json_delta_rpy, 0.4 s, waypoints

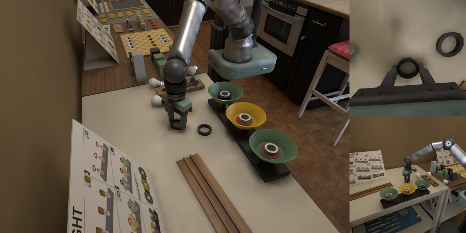R 435 -473 836, 0 0 -100, 88 47 0, 51. Base. Camera 1055 -657 1424, -73 21 -65, 30 95 -3

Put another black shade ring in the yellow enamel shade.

{"arm": {"position": {"x": 12.5, "y": 23.2, "z": 70.8}, "rotation": {"roll": -0.2, "pitch": -0.2, "yaw": 25.2}, "grip": 0.41}, "base": {"forward": -0.2, "left": 0.0, "turn_left": 0.0}}
